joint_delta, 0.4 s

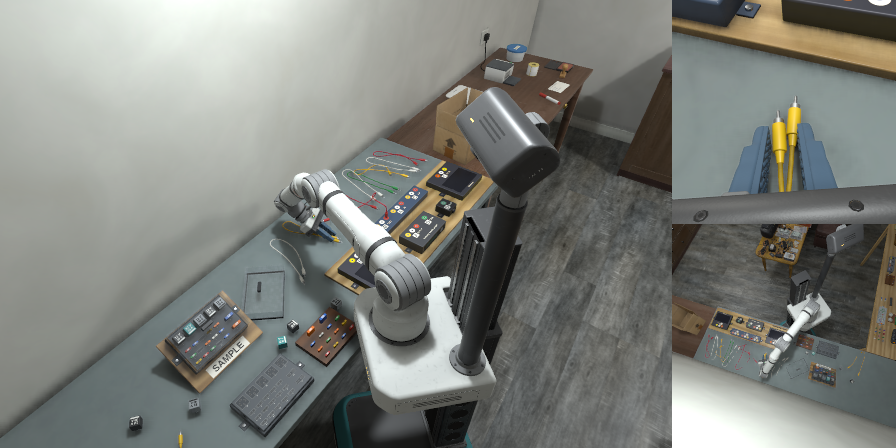R joints 67 80 57 -31 86 -28, 167 -555 16, -69 34 -64, 43 90 1, 21. Torso joints 599. Base. Camera 314 731 1279, -9 -73 -68, -99 16 -4

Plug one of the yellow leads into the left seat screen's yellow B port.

R502503497496498503479 B500500500
